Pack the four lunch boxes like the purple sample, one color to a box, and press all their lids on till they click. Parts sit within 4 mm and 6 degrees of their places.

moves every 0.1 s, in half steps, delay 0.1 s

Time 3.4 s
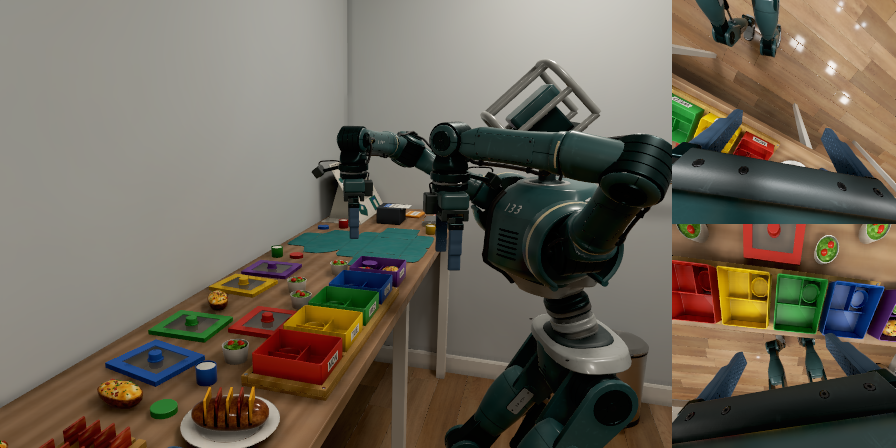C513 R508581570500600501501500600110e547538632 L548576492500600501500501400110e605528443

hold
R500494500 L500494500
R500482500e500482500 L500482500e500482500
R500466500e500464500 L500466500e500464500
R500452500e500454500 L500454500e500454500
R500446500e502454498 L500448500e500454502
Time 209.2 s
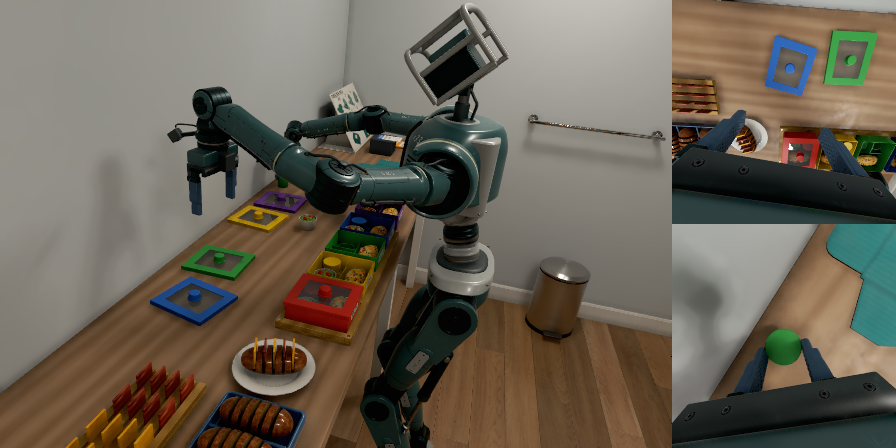C525 R460673718483593531588500548047e539602684 L440614503499600500545500589102e501585469

R502508500498498498500
R500506500
hold
hold
hold
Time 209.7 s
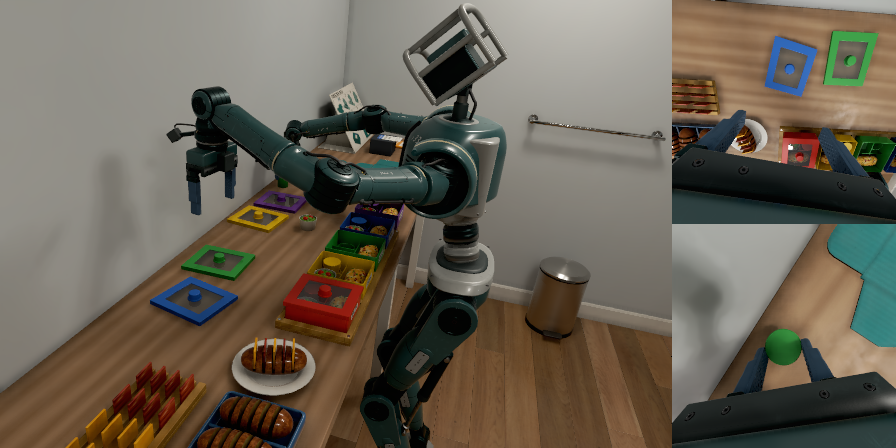C525 R460673719483594530587500548047e540602685 L439614503500600500545500589102e501585469

R503488495
R506470487
R520454457500502500500
R535450422500504498500
R547454398
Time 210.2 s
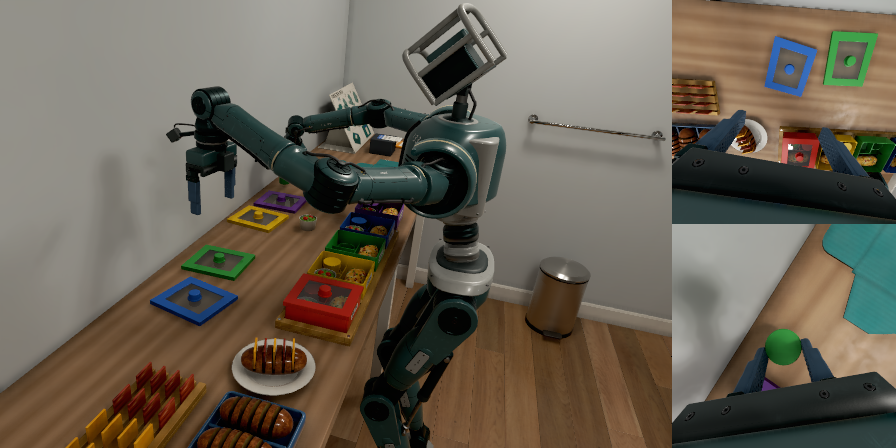C525 R463666712483594530588500548047e543597688 L439614503500600500545500589102e501585469

R551464385498504498500
R552472379498506498500
R552476379e509472503
R554478376500504498500e499472496
R556480376500506498500
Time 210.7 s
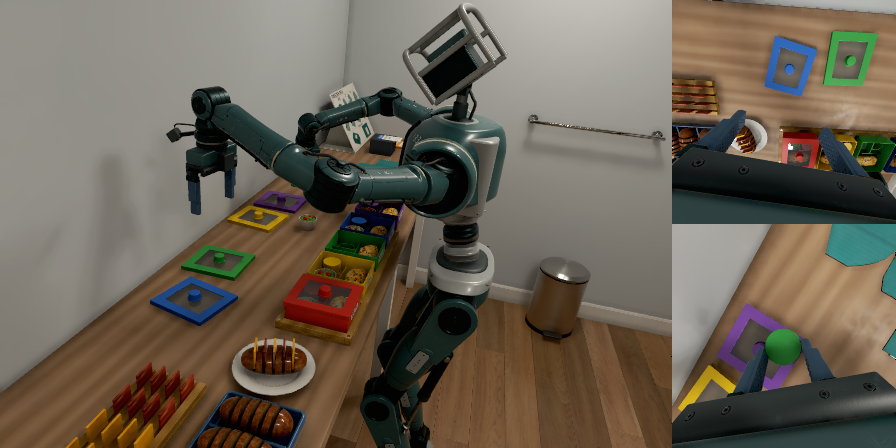C525 R476657681484594531589500545047e551588693 L439614503500600500545500589102e501585469

R556482374
R554484376500504500500
R554488376500506498500
R554490374
R554490374500504498500e443484444
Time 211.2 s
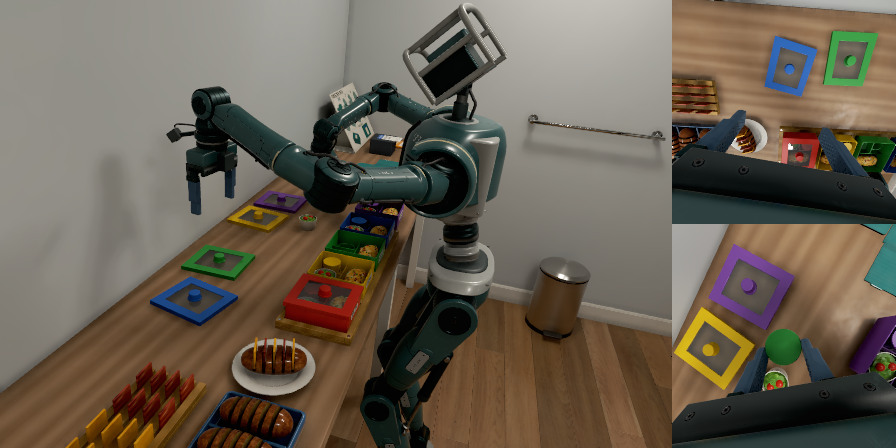C525 R491653647486594532591500541047e545583688 L439614503500600500545500589102e501585469

R554492376498504500500
R554494376500504500500
R554496376500504498500
R554498376500504498500
R551500381498506500500
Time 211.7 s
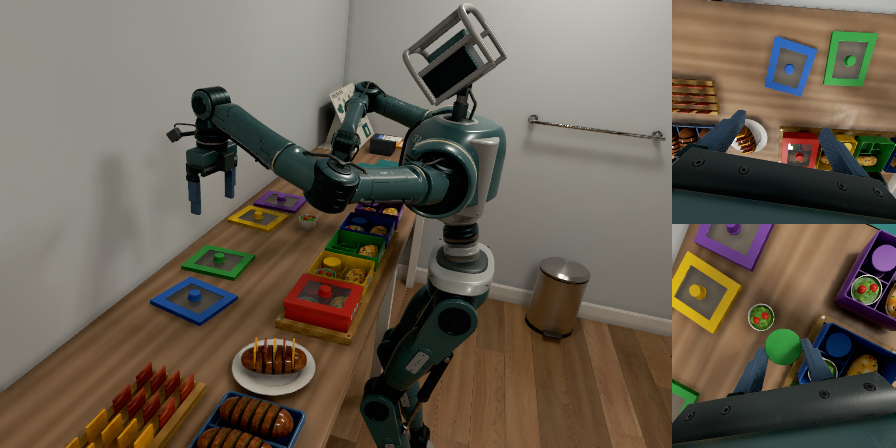C525 R505651614487594532593500538047e529581669 L439614503500600500545500589102e501585469

R547504394
R539506411500504498500
R527506437
R517504463
R507502483
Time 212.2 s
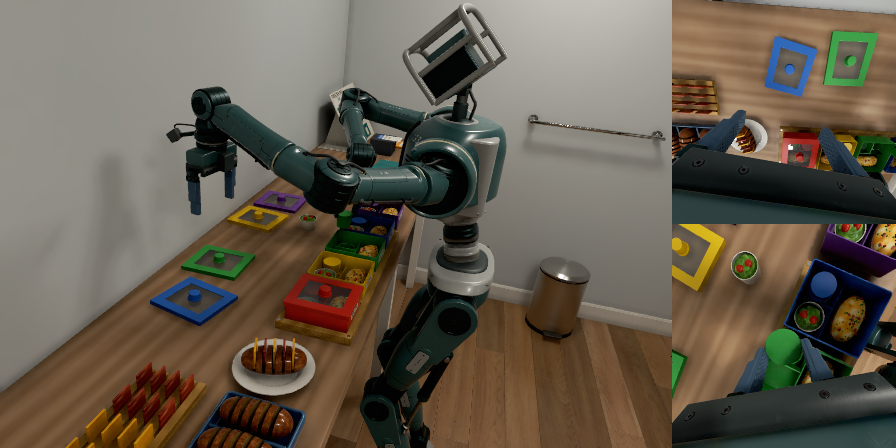C525 R515652590489594532594500534047e518583646 L439614503500600500545500589102e501585469

hold
hold
R500500500
hold
R500500500
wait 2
R505506491500502500500
R509512482500504502500
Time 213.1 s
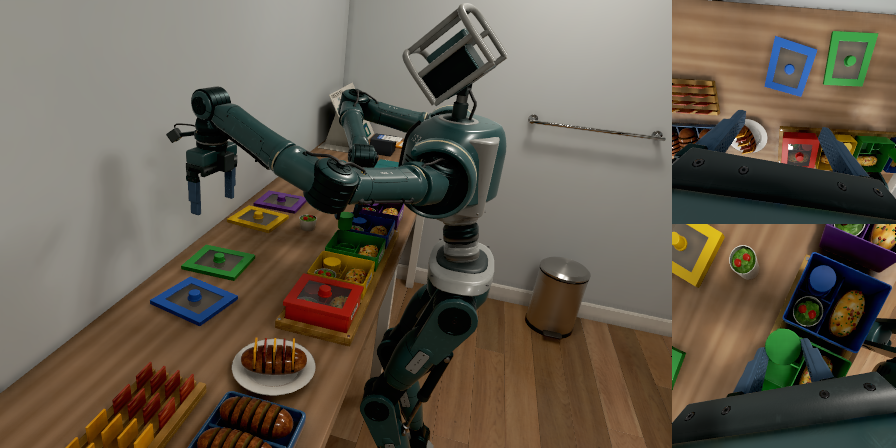C525 R516652588489594532594500534047e517583643 L439614503500600500545500589102e501585469

R511518480
R508524487500502500500
R503534493
R502542498
R500546500
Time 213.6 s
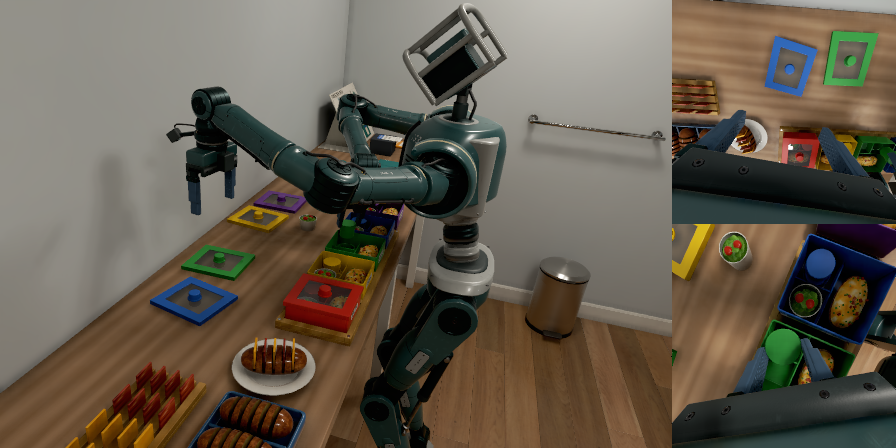C525 R518658585489594533595500532047e516587639 L439614503500600500545500589102e501585469

R500546500
R500538500
R500528500
R500518500
R500510500
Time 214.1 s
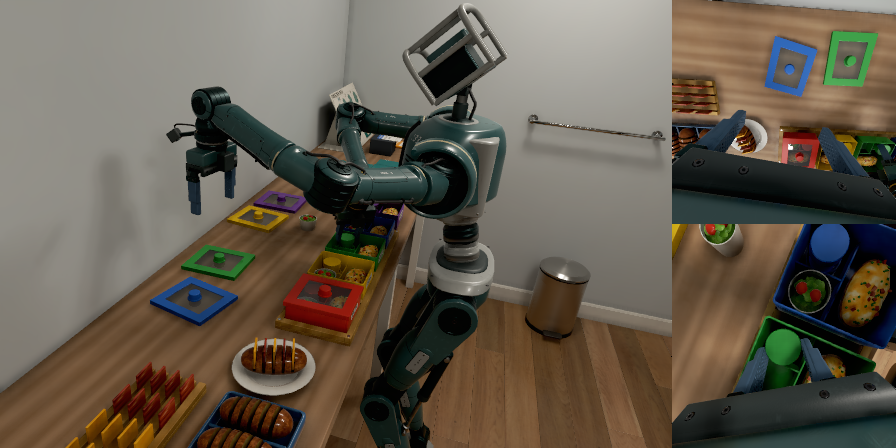C525 R518669585489594532595500532047e515593637 L439614503500600500545500589102e501585469

hold
hold
R500500500
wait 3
R500500500500500500510
R500500500500500500506
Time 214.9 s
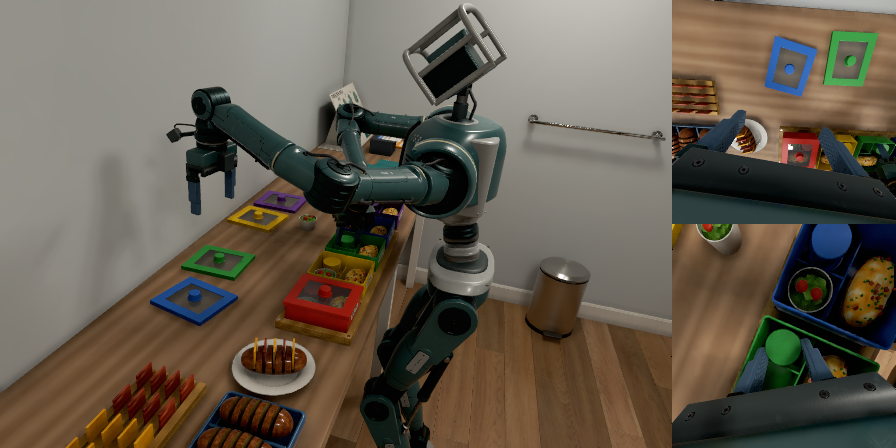C525 R518670585489594532595500532047e515593637 L439614503500600500545500589102e501585469

hold
hold
R500498500
R500480500
R496458503
R473452520493508497500
